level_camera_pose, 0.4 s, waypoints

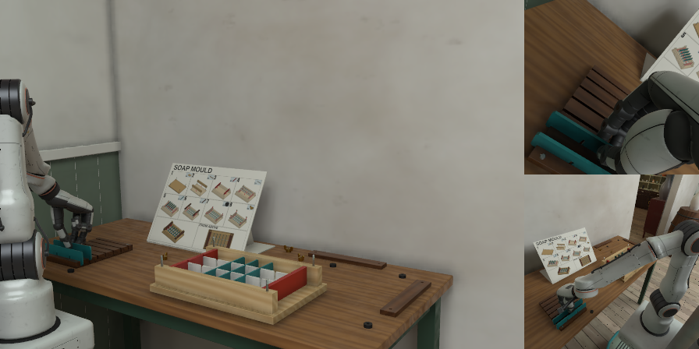R -617 503 1773, 0 100 0, 57 0 82, 0, tips 22 56 176, 34 75 178, 10 75 177, -14 58 87, -30 57 78. Base. Camera 558, 0 16 99, 100 2 0
R346626693500600500557500582000t500500500i500500500m500500500r500500500l500500500 B500500500

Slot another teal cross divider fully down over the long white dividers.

R346615693500600500557500582001t504530487i496483493m498486492r500502494l500502495
